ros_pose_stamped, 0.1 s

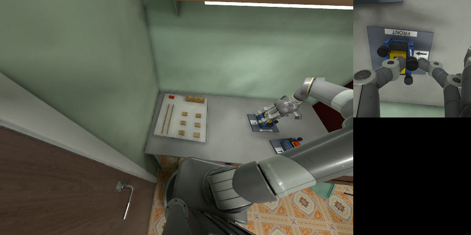R 579 -366 149, -2 2 -100, -25 97 2, 17, tips 0 -22 175, 30 103 173, 0 19 177, -30 98 175. Base. Camera 7 173 835, 52 13 -85, 24 -97 0
pose: {position: {x: 0.5788, y: -0.3664, z: 0.1492}, orientation: {x: 0.127, y: -0.992, z: -0.011, w: 0.011}}
gripper: {position: 0.0174}
thumb: {thumb_x: 0.0000, thumb_y: -0.0218, thumb_z: 0.1750}
index: {index_x: 0.0303, index_y: 0.1028, index_z: 0.1735}
middle: {middle_x: 0.0000, middle_y: 0.0188, middle_z: 0.1775}
ring: {ring_x: -0.0303, ring_y: 0.0981, ring_z: 0.1755}
base: {forward: 0.0000, left: 0.0000, turn_left: 0.000}

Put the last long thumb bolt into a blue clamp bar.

pose: {position: {x: 0.5788, y: -0.3665, z: 0.1470}, orientation: {x: 0.127, y: -0.992, z: -0.011, w: 0.011}}
gripper: {position: 0.0028}
thumb: {thumb_x: 0.0000, thumb_y: -0.0004, thumb_z: 0.1660}
index: {index_x: 0.0303, index_y: 0.1089, index_z: 0.1693}
middle: {middle_x: 0.0000, middle_y: -0.0149, middle_z: 0.1603}
ring: {ring_x: -0.0303, ring_y: 0.0980, ring_z: 0.1755}
